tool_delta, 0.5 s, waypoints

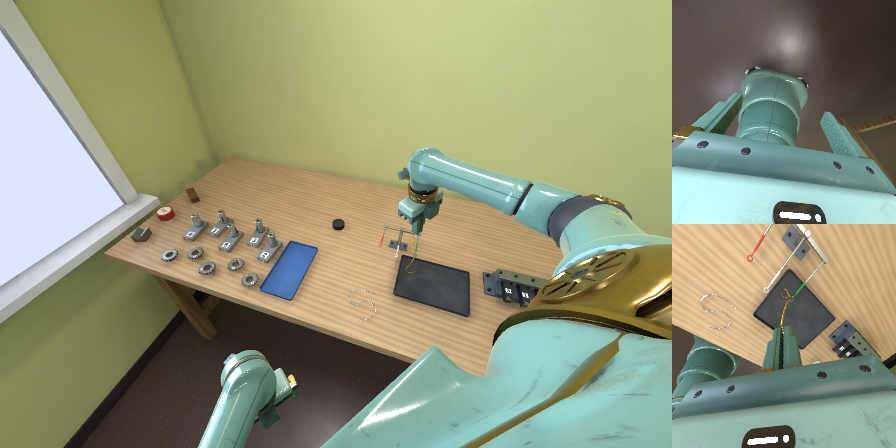R 227 503 520, 13 99 6, 81 -14 57, 3. L -145 691 137, 0 100 0, 81 0 58, 110. Head -36 43. Camera 736, 0 68 73, 100 0 0

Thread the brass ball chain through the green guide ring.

R515423555490503501503 L500500500
